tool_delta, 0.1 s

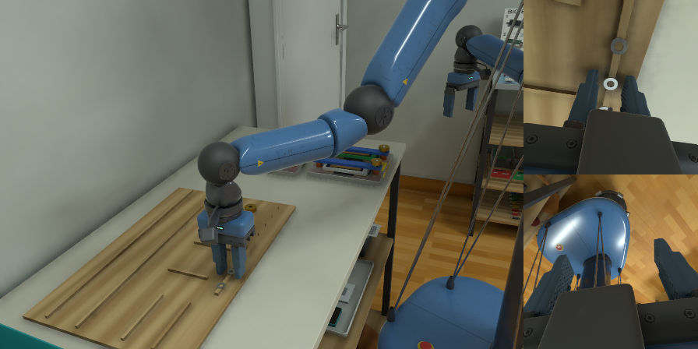R 607 486 1398, 0 100 0, 87 0 50, 94. L -93 542 709, 0 100 0, 92 0 -40, 29. Base. Camera 567, -3 44 90, 100 6 0

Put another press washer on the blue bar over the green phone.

L500500500500500500481 B500500500
